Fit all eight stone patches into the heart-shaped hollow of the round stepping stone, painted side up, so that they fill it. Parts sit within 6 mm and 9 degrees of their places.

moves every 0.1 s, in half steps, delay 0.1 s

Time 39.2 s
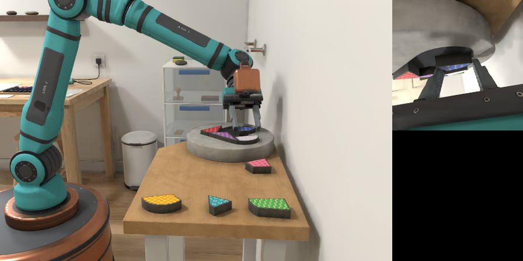C517 R536570483506564423600500508054

R498500502500500500505
hold
hold
R500490500
R500476500
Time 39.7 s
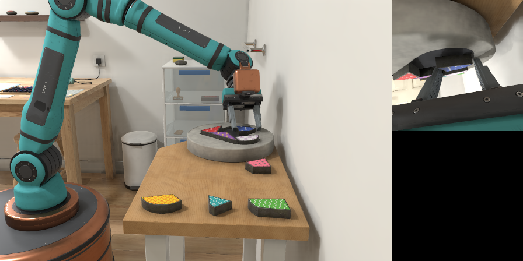C517 R536571484506564423600501508059

R497462488508500501500
R493454455528500502500
R490460417550500504500
R489474385568502503500
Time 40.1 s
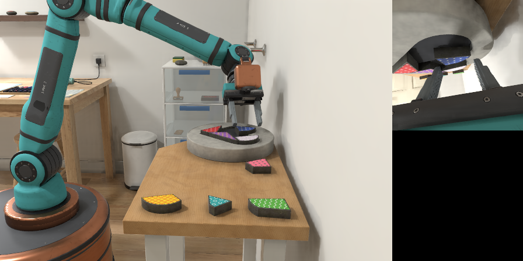C517 R536566482505567426600501508059

R491492373576500504506
R496506367580500504500
R499514374578500503500
R498518388570500503500
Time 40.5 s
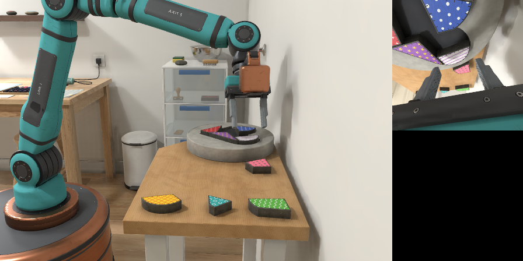C517 R534564462502591458600501507065

R499520410558500502500
R500518438542500503500
R503514460526500502500
R503510480514500501500
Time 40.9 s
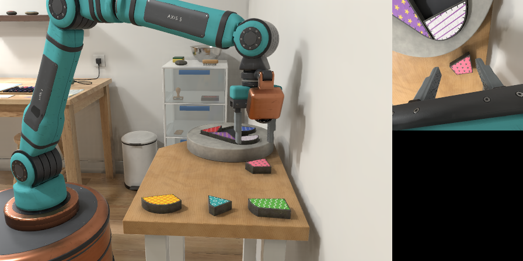C517 R535568445500600493600500507065

R503506490
hold
R500502500
hold
